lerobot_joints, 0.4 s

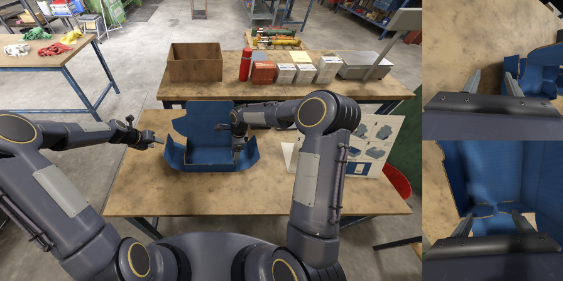R joints -9 50 4 85 -28 53 -60, 532 -114 89, 0 0 -100, 100 1 0, 82. L joints 26 36 11 97 13 26 -27, 555 259 107, 41 -40 -82, 1 -90 44, 51. Torso joints 528. Base. Head 0 50. Camera 49 1 738, 64 0 -77, 0 -100 0
{"right_j1.pos": -8.7, "right_j2.pos": 49.6, "right_j3.pos": 3.7, "right_j4.pos": 84.9, "right_j5.pos": -28.5, "right_j6.pos": 53.1, "right_j7.pos": -60.3, "right_grip.pos": 75, "left_j1.pos": 26.3, "left_j2.pos": 36.1, "left_j3.pos": 11.2, "left_j4.pos": 97.4, "left_j5.pos": 13.4, "left_j6.pos": 26.3, "left_j7.pos": -27.5, "left_grip.pos": 47, "t1.pos": 528.5, "forward.pos": 0.0, "left.pos": 0.0, "turn_left.pos": 0.0, "pan.pos": -0.1, "tilt.pos": 50.0}

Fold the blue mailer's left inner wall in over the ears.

{"right_j1.pos": -8.5, "right_j2.pos": 50.4, "right_j3.pos": 3.5, "right_j4.pos": 85.0, "right_j5.pos": -28.6, "right_j6.pos": 52.5, "right_j7.pos": -60.2, "right_grip.pos": 75, "left_j1.pos": 22.2, "left_j2.pos": 41.0, "left_j3.pos": 11.3, "left_j4.pos": 100.5, "left_j5.pos": 14.9, "left_j6.pos": 17.5, "left_j7.pos": -26.6, "left_grip.pos": 59, "t1.pos": 528.0, "forward.pos": 0.1, "left.pos": 0.0, "turn_left.pos": 0.0, "pan.pos": -0.1, "tilt.pos": 50.0}
